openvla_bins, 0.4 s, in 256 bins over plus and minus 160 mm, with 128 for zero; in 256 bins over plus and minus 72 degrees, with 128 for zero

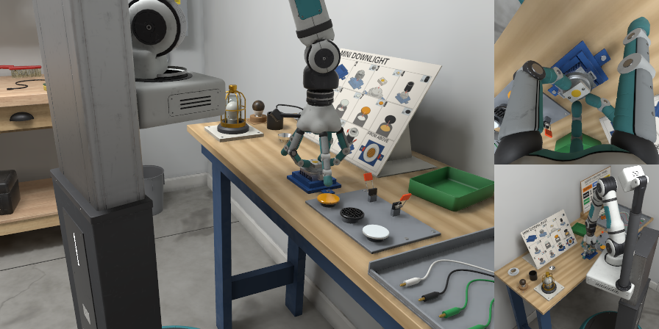R 164 2 1006, 2 93 37, 93 -15 34, 33, tips 0 -26 131, 102 -33 138, 13 19 132, -14 19 132, -102 -33 139. Base. Camera 405, 0 -93 -36

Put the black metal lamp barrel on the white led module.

128 108 120 128 128 128 55 128 129 129 133 126 124 130 130 129 127 129 128 124 126 125 128 128 128
